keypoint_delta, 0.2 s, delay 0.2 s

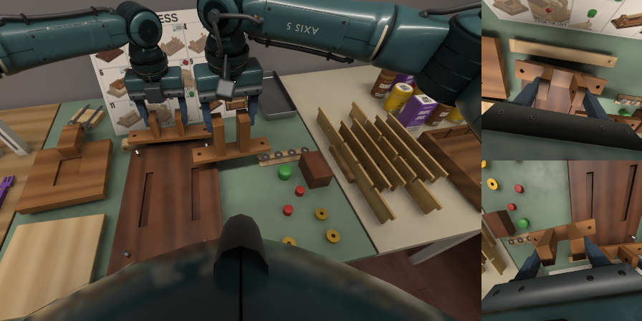R -21 325 366, 0 100 1, -97 0 -23, 76. L -178 378 435, -1 100 -1, 99 1 14, 76. Base. Head 0 51. Camera 501, 0 78 63, 100 0 0

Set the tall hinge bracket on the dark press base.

R435493403492499493510500505 L500499500490500498510500501 B500500500
